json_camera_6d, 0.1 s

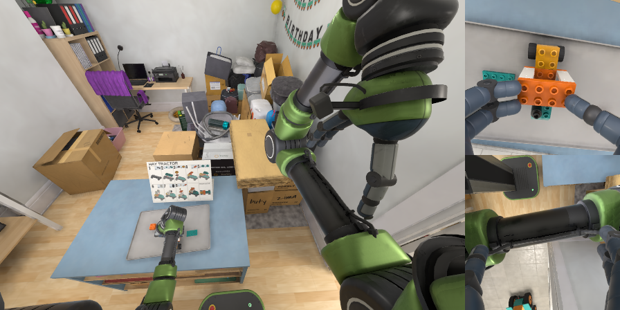R 180 22 267, 0 72 70, -8 -69 72, 126, tips 0 -75 146, 12 74 147, -12 74 147. L -326 439 847, -1 72 69, -98 12 -13, 45, tips 0 32 129, 12 -30 129, -12 -30 130. Base. Camera 1794, 0 -72 -70
{"right": {"position": [0.180, 0.022, 0.267], "rotation": [-0.997, 0.055, -0.056, -0.079, -0.694, 0.716], "gripper": 0.126, "thumb": [0.000, -0.075, 0.146], "index": [0.012, 0.074, 0.147], "middle": [-0.012, 0.074, 0.147]}, "left": {"position": [-0.326, 0.439, 0.847], "rotation": [0.178, 0.684, -0.708, -0.984, 0.117, -0.134], "gripper": 0.045, "thumb": [0.000, 0.032, 0.129], "index": [0.012, -0.030, 0.129], "middle": [-0.012, -0.030, 0.130]}, "base": [0.000, 0.000, 0.000]}

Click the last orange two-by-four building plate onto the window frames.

{"right": {"position": [0.179, 0.022, 0.266], "rotation": [-0.997, 0.054, -0.056, -0.078, -0.695, 0.715], "gripper": 0.126, "thumb": [0.000, -0.075, 0.146], "index": [0.012, 0.074, 0.147], "middle": [-0.012, 0.074, 0.147]}, "left": {"position": [-0.326, 0.436, 0.843], "rotation": [0.178, 0.683, -0.708, -0.984, 0.118, -0.133], "gripper": 0.046, "thumb": [0.000, 0.032, 0.129], "index": [0.012, -0.031, 0.129], "middle": [-0.012, -0.031, 0.130]}, "base": [0.000, 0.000, 0.000]}
